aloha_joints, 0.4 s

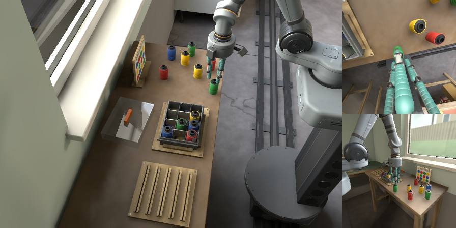R joints 16 -14 21 139 -5 24 -39, 461 -52 93, 1 0 -100, 50 -87 0, 34. Torso joints 740. Base. Camera 473 953 1046, 11 -63 -77, -98 -18 1
[0.284, -0.249, 0.359, 2.423, -0.091, 0.410, -0.675, 0.26, 0.740, 0.000, 0.000, 0.000]

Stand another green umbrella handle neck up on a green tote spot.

[0.269, -0.240, 0.423, 2.437, -0.093, 0.320, -0.615, 0.08, 0.740, 0.000, 0.000, 0.000]
